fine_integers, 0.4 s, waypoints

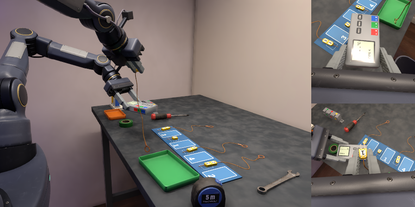R 463 158 1103, 59 49 -64, 64 -76 1, 15. L 472 276 952, 41 -64 -65, -84 -54 0, 64. Camera 267 -542 1182, 33 91 -26, 94 -35 0
46328,15829,110336,-24556,-9012,-11455,1480,47242,27609,95182,22199,-12195,10255,6352

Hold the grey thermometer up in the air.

46670,16782,104336,-24519,-8995,-11475,7,47768,28493,97582,23292,-10836,10818,5362
